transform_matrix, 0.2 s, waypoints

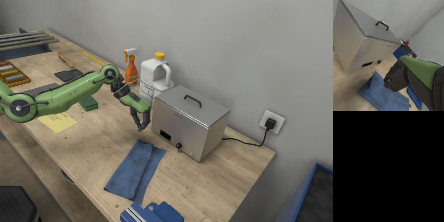R 562 -622 121, -4 -16 -99, 45 -88 13, 0, tips 15 42 124, 22 51 126, 4 49 125, -12 51 122. Camera 70 -1100 663, 66 49 -56, 65 -75 11
matrix: 0.891 0.452 -0.038 0.562 0.441 -0.883 -0.161 -0.622 -0.106 0.126 -0.986 0.121; gripper: 0.000; thumb: 0.015 0.042 0.124; index: 0.022 0.051 0.126; middle: 0.004 0.049 0.125; ring: -0.012 0.051 0.122

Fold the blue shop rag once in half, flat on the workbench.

matrix: 0.892 0.450 -0.039 0.562 0.439 -0.884 -0.163 -0.622 -0.107 0.128 -0.986 0.099; thumb: 0.015 0.044 0.123; index: 0.021 0.049 0.125
